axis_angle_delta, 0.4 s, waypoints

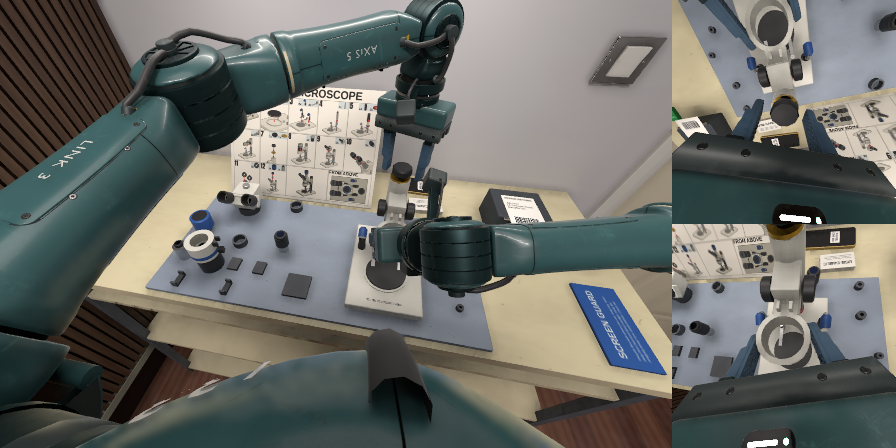R 425 -37 995, 69 18 -70, 25 -97 0, 66. L 531 -39 1074, -1 -2 -100, 45 89 -2, 55. Base. Head 10 46. Camera 109 14 1344, 68 12 -72, 17 -99 0

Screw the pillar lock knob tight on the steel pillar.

left position: 0.0 0.1 0.0; rotation: -0.07 -0.04 -1.00 0.1; gripper: 4.8
base: 0.0 0.0 0.0
head: -0.1 0.0
